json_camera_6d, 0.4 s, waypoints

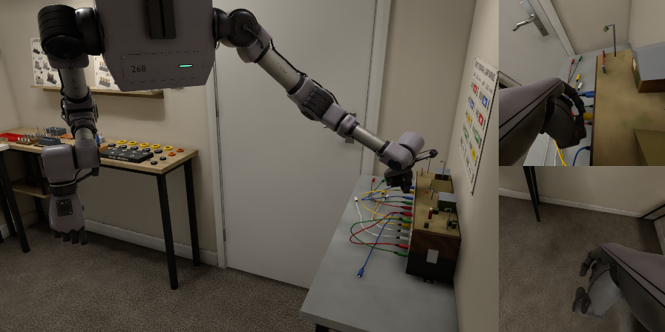R -464 189 972, -20 67 71, 37 73 -58, 10, tips 15 29 108, 22 64 110, 5 43 74, -11 40 66, -27 38 59. L 550 96 1258, 23 95 23, 8 21 -97, 0, tips 13 -41 107, 21 -54 110, 5 -45 64, -12 -43 56, -28 -40 51. Base. Camera 646, -3 -93 -35
{"right": {"position": [-0.464, 0.189, 0.972], "rotation": [0.907, -0.146, 0.396, 0.369, 0.728, -0.577], "gripper": 0.010, "thumb": [0.015, 0.029, 0.108], "index": [0.022, 0.064, 0.110], "middle": [0.005, 0.043, 0.074], "ring": [-0.011, 0.040, 0.066], "little": [-0.027, 0.038, 0.059]}, "left": {"position": [0.550, 0.096, 1.258], "rotation": [0.970, -0.240, 0.029, 0.081, 0.212, -0.974], "gripper": 0.000, "thumb": [0.013, -0.041, 0.107], "index": [0.021, -0.054, 0.110], "middle": [0.005, -0.045, 0.064], "ring": [-0.012, -0.043, 0.056], "little": [-0.028, -0.040, 0.051]}, "base": [0.000, 0.000, 0.000]}

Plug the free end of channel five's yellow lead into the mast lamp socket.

{"right": {"position": [-0.463, 0.190, 0.971], "rotation": [0.906, -0.147, 0.396, 0.370, 0.728, -0.578], "gripper": 0.011, "thumb": [0.015, 0.029, 0.108], "index": [0.022, 0.065, 0.110], "middle": [0.005, 0.043, 0.074], "ring": [-0.011, 0.040, 0.066], "little": [-0.027, 0.038, 0.059]}, "left": {"position": [0.541, 0.085, 1.258], "rotation": [0.969, -0.246, 0.020, 0.074, 0.212, -0.975], "gripper": 0.012, "thumb": [0.016, -0.027, 0.109], "index": [0.023, -0.065, 0.109], "middle": [0.005, -0.044, 0.074], "ring": [-0.011, -0.040, 0.066], "little": [-0.027, -0.037, 0.059]}, "base": [0.000, 0.001, 0.000]}
